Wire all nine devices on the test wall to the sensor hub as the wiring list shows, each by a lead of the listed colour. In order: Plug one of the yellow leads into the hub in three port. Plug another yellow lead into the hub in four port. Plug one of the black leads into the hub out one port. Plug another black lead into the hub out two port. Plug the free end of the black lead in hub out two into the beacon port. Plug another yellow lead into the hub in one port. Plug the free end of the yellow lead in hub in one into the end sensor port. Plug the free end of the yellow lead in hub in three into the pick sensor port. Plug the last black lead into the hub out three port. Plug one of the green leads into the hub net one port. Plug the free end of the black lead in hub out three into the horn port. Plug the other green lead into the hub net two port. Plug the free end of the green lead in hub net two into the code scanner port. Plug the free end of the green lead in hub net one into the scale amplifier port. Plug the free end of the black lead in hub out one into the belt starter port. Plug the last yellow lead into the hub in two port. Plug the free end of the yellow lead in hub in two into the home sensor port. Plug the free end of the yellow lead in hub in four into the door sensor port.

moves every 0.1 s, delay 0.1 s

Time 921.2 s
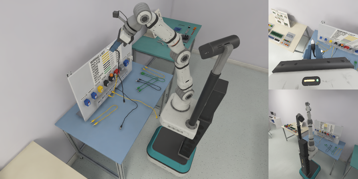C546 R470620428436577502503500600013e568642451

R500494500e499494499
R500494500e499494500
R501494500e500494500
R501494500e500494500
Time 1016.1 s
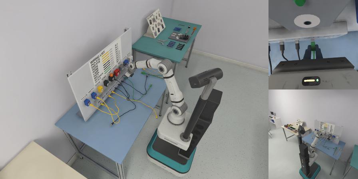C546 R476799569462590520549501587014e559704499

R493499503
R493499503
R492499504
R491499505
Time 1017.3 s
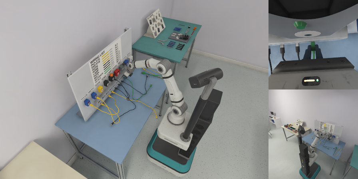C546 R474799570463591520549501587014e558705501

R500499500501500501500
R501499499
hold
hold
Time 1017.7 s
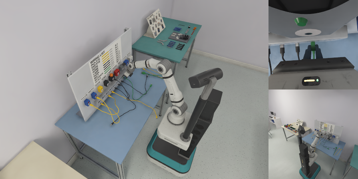C546 R474799570462590521549500587014e558705500

R501499499500500500514
R501499499500500500513
hold
hold
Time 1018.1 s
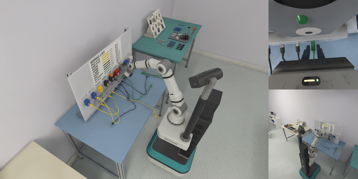C546 R474798570462590521549500587027e558705500

R501498500
R506491499
R513483499
R528479504500505500500
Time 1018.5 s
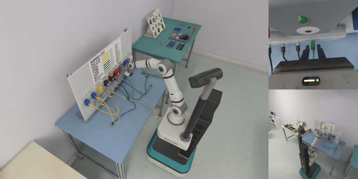C546 R477795569462590521549500587027e561703499

R541483512500512500500
R550493521500522500500
R552502527501530500500
R550508528501534500500
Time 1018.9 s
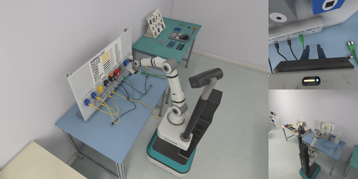C546 R492791575467590528566501575027e568699496

R547509527501535501500
R545509525501535500500
R545510525502535500500
R546511525502535499500
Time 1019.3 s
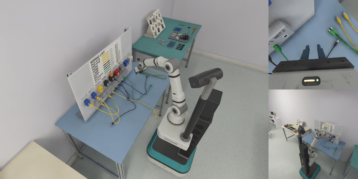C546 R511794586483589541593501537027e572698496

R548512526502535500500
R548516526501532500500
R545520524501528500500
R532523517501519499500
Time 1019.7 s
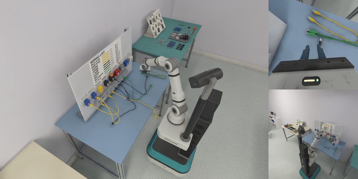C546 R532801597505589546599501488027e572700503

R517522509501510499500
R506515502
R502506501
hold
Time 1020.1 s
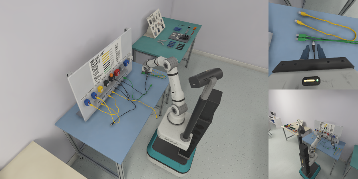C546 R536807599509588546598500480027e571702506

hold
R500510498
R500519497
R500523497
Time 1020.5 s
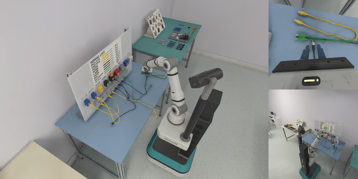C546 R536811599510588546598500480027e570703508

R500519499
R501514499500501500500
R501510500
R500506500
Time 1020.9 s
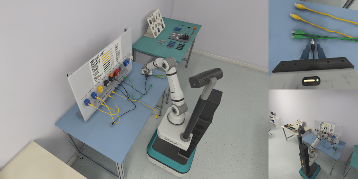C546 R536817598510588546598500479027e569705510

hold
R500501500
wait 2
R500500500500500500473
hold
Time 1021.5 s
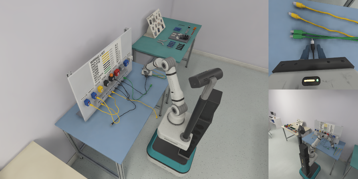C546 R536818598510588546598500479027e568706511

hold
hold
hold
hold
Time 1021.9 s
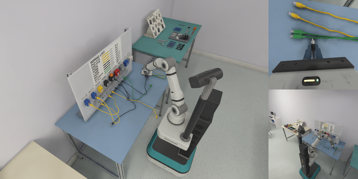C546 R536818598510588546598500479013e568706511

R499496495
R497490486
R494478477500496500500
R490463472500491500500
R481456468499484500500
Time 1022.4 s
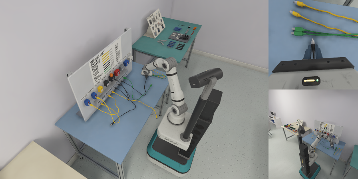C546 R535812592509588547598500482013e571701502

R469456465499479500500
R459462463499474500500
R453466463500470500500
R451468462500467500500
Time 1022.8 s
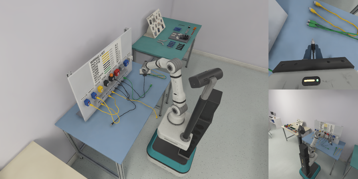C546 R522796578495588547599500512013e577694488

R450469462500466500500
R450469461499466500500
R451469461499467500500
R450469461499468501500
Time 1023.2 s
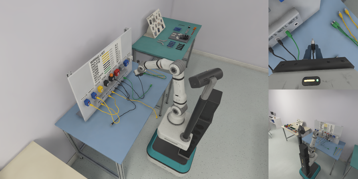C546 R505785565477588541587499550013e579693482

R450469461499470501500
R448471467500474501500
R446476476500478500500
R450484488500485500500
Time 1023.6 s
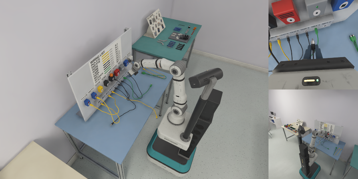C546 R483771549462588528557499582013e576693480

R460493500499492500500
R475498505
R488499505
hold
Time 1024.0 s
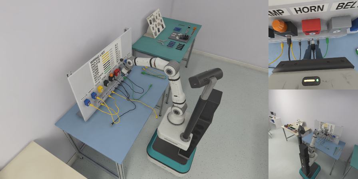C546 R469769548460589522548500588013e569695484

hold
hold
hold
hold
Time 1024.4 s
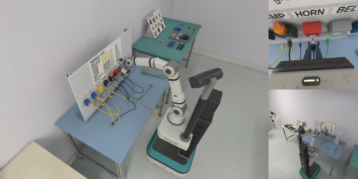C546 R468769548459589523548500588013e568696484

hold
hold
R500500501
R498500502
R496500503
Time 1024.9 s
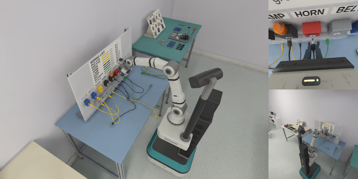C546 R468769548459589523548500587013e568696484

R495500503
R495500503
R495500503
R495500503
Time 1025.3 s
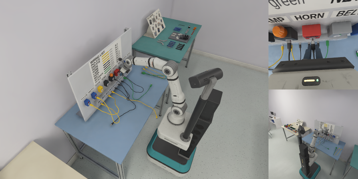C546 R466769550460589523548500588013e566697485

R495500504
R494500504
R493500505
R492500505
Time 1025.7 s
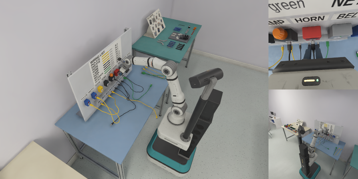C546 R465769550460589522548500588013e565697486

R491500506
R492500505
R499500501
hold
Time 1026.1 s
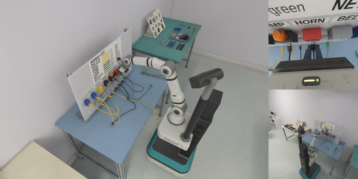C546 R464769551461589522548500588013e563698487

hold
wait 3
R500500500
R502500500
hold
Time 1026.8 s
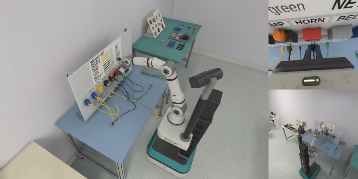C546 R464769551460589522548500588013e564698487

hold
R501499500500500500500
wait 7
R500499500500500500514
hold
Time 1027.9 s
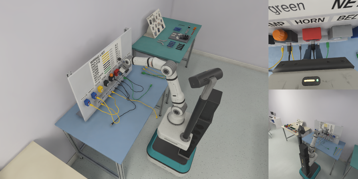C546 R464769551459588523548500588013e564697486

hold
hold
hold
R504495499
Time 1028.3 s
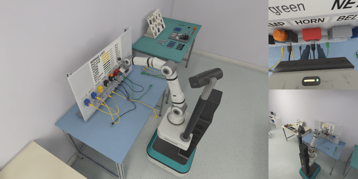C546 R464769551459588523548500588027e564697486

R510486498500501500500
R522482505
R534486518500500500500
R541499531500498500500
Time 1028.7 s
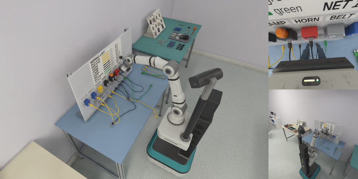C546 R472763553459588523549500587027e570695485

R542511539500497500500
R540518542500497500500
R540522544500497500500
R540522544500497500500
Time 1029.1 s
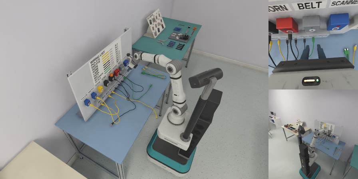C546 R487768567458588521545500589027e574695488

R540522544500497499500
R539522543500497499500
R539522543501497500500
R540522543501497500500
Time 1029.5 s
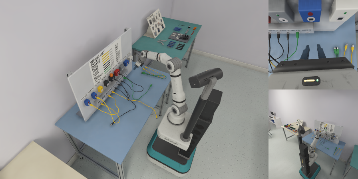C546 R502777585457589519541500591027e575697497

R540522544500497500500
R538525542500497500500
R536531540500497500500
R530538533501497500500
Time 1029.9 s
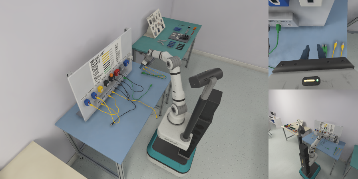C546 R518787602456588517537500593027e578702509

R522546524
R512544514500499500500
R505535506500499500500
R502521502
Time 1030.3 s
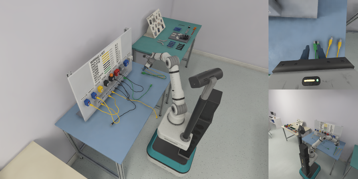C546 R526804611456588516534501594027e578709521

R501510500
hold
hold
hold
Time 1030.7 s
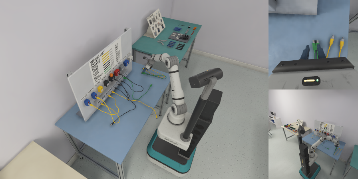C546 R526808611456588516534500594027e578711524

R510501495500499500483
R519504491
R522509491500498500500
R516514493
R509519497500499499500
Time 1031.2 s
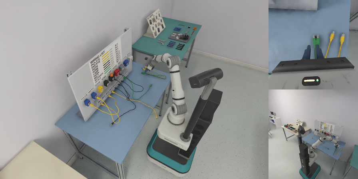C546 R532809608455588515532500595014e580710522

R504518498
R500514500
R499511500
R500506500
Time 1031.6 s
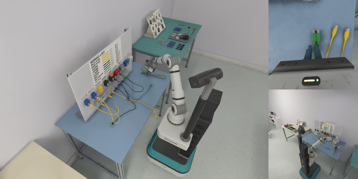C546 R534816607456588515532500595010e581711524

R500503499
hold
hold
hold
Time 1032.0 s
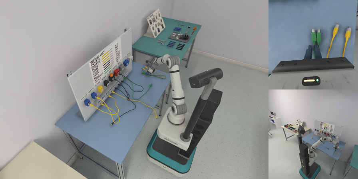C546 R534817607456588515532500595010e580712525

R500502500500500500490
hold
hold
hold
hold
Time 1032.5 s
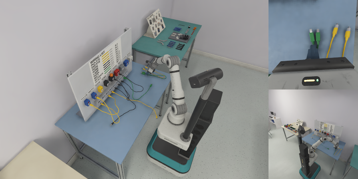C546 R534817608456588515532499595000e580712525

hold
R499501498
R498500494
R497500489
R496500487
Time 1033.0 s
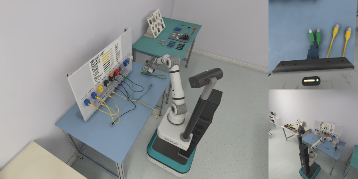C546 R534817607456588515532499595000e580711524

R496500488
R497500492
hold
hold
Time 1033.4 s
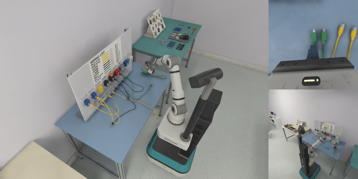C546 R533817602456588515532499595000e580709522

hold
hold
R499500501500500500526
R499500503
